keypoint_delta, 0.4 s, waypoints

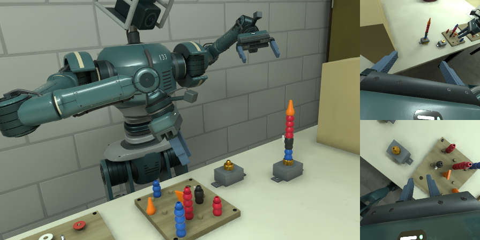R -7 288 638, 38 92 -7, -12 -3 -99, 33. L 285 97 1036, 7 56 -82, -100 8 -3, 110. Base. Camera 1388, -2 29 96, 100 7 0

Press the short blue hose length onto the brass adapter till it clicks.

R454502508534485443488483450 L500500500 B500500500
